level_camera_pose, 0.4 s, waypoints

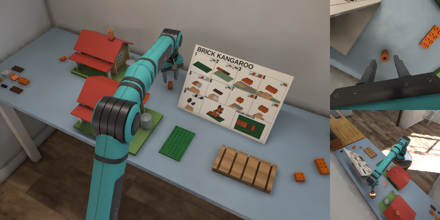R 25 913 1043, 0 100 0, -92 0 -40, 46. Base. Camera 977, 0 74 68, 100 0 0
R506728511500600500408500460046 B500500500

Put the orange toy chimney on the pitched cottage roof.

R506737511
